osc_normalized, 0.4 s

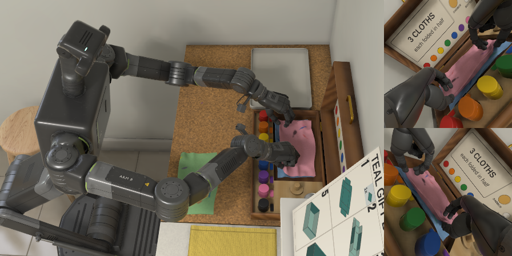R 706 -18 37, 23 0 -97, 88 43 21, 14, tips 15 33 124, 24 62 125, 6 63 125, -10 41 62, -21 40 55. L 698 162 39, 23 0 -97, -94 26 -22, 13, tips 15 -34 124, 23 -62 125, 7 -62 125, -10 -40 62, -21 -39 56. Base. Camera 602 -1018 1433, -12 63 -77, 99 9 -8

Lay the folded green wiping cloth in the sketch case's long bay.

[-0.015, 0.002, 0.010, 0.000, 0.021, 0.000, 0.49, 0.000, 0.000, 0.000, -0.005, 0.001, 0.006, 0.000, 0.000, 0.000, 0.001, 0.000, 0.007, -0.001, -0.004, 0.010, -0.007, 0.000, 0.008, 0.002, 0.020, 0.000, 0.49, 0.001, 0.006, 0.000, -0.003, 0.002, 0.006, 0.000, 0.000, 0.000, 0.001, 0.001, 0.007, -0.003, 0.002, 0.006, 0.000, 0.000, 0.000]
